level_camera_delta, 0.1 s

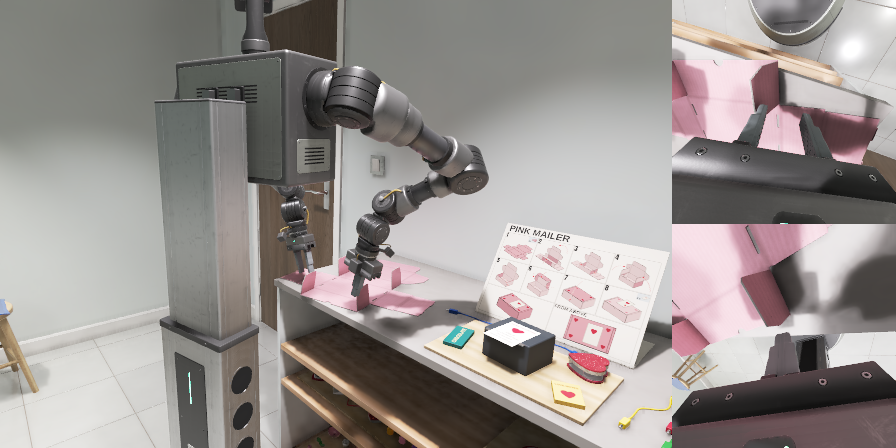R 68 472 1190, -20 97 14, 66 24 -71, 0. L -96 474 1398, 22 96 -15, -63 26 73, 46. Base. Camera 542, 0 22 98, 100 -2 0

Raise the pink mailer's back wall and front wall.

R471503499494519500500 L496499521505519499512 B500500500
